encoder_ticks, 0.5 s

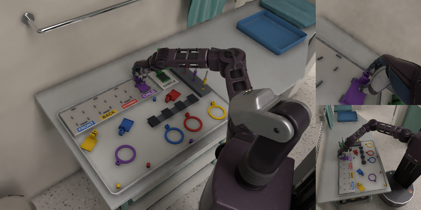R joints 79 78 -99 79 69 -33 49, 523 -494 801, 13 14 -98, 87 -49 5, 27, tips 12 12 104, 13 67 105, 5 37 60, -9 34 53, -18 33 46. Torso joints 565. Base. Camera 160 342 1684, 19 -63 -76, -93 -37 7
2951,2930,926,2948,2838,1669,2604,27,12,12,104,13,67,105,5,37,60,-9,34,53,-18,33,46,565,0,0,2048

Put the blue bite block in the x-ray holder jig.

2960,2935,932,2956,2841,1655,2599,27,13,12,104,13,67,105,5,37,62,-9,34,55,-18,32,50,565,0,0,2048
